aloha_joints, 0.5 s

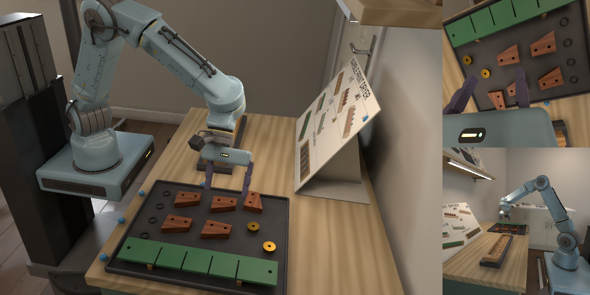R joints 37 29 21 97 -71 69 -93, 524 -294 112, -5 -55 -84, -100 9 0, 72. Torso joints 354. Base. Camera 655 -872 575, -16 84 -53, 98 20 2
[0.644, 0.507, 0.375, 1.698, -1.239, 1.211, -1.621, 1.00, 0.354, 0.000, 0.000, 0.000]

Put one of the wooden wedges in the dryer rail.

[0.742, 0.553, 0.424, 1.673, -1.234, 1.155, -1.666, 1.00, 0.354, 0.000, 0.000, 0.000]
